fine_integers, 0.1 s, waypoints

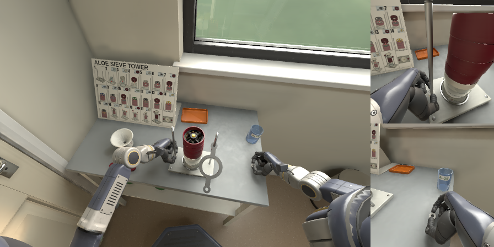R 378 -322 12, 15 55 -82, 96 -26 0, 5, tips 18 32 106, 19 60 108, 6 44 65, -10 42 58, -21 41 53. L 440 1 41, -15 -55 -82, -96 26 0, 5, tips 18 -32 106, 18 -60 108, 7 -44 68, -10 -41 60, -21 -41 54. Base. Head -5 52. Camera 108 -8 683, 62 -5 -78, -9 -100 0
37766,-32156,1235,-21395,-16346,-6715,507,1788,3216,10638,1853,5998,10802,632,4447,6492,-995,4212,5772,-2131,4133,5259,43963,114,4088,15852,-20730,4995,504,1777,-3189,10609,1801,-6022,10810,656,-4365,6816,-951,-4111,6003,-2142,-4059,5435,0,0,0,-890,9004

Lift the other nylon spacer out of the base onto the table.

37755,-32223,1356,-21457,-16396,-6716,118,1754,3405,10496,1898,5600,10646,635,4454,6403,-1019,4218,5824,-2125,4044,5228,43964,128,4087,15837,-20812,5021,251,1777,-3387,10510,1830,-5772,10692,654,-4371,6747,-959,-4127,5991,-2118,-4057,5423,-3,-15,-4,-832,9008
